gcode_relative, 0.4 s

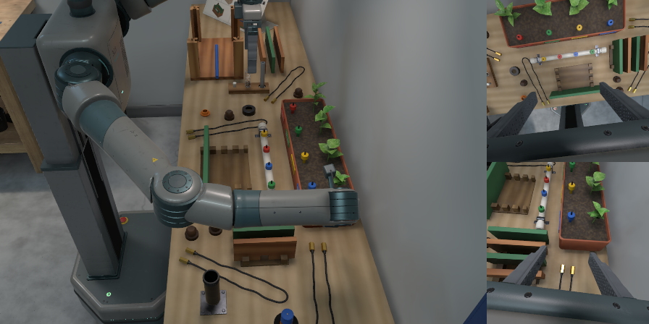R 687 -435 184, 5 63 -77, 100 -9 0, 86. L 520 -57 437, 0 0 -100, 0 -100 0, 128. Base. Camera 438 -1171 1055, 4 73 -68, 100 -6 0

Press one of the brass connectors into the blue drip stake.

T1 G91 G1 X-0.3 Y-1.1 Z-75.2 A-2.8 B-0.3 C-0.2 S23.6
